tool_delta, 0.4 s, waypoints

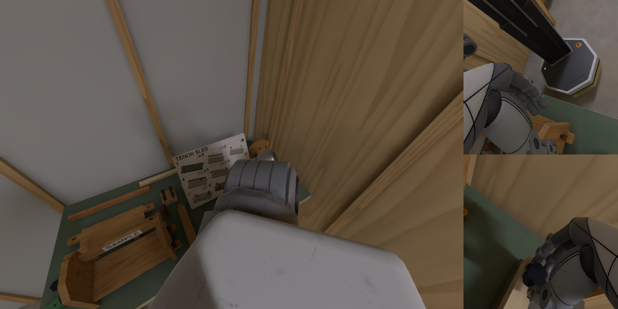R 249 687 575, 0 100 0, 85 0 52, 25, tips 15 31 133, 27 74 135, 6 71 134, -11 46 60. L -518 457 -22, -27 95 18, -95 -29 10, 44, tips 14 -21 134, 25 -81 135, 7 -81 136, -11 -44 71. Base. Head -75 42. Camera 1596, 0 67 75, 100 0 0

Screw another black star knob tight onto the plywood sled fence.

R501499499500499501488t500499500i500501500m500501500r500500500 L500500500500500500499t500500500i500499500m500500500r500500499 B500500500
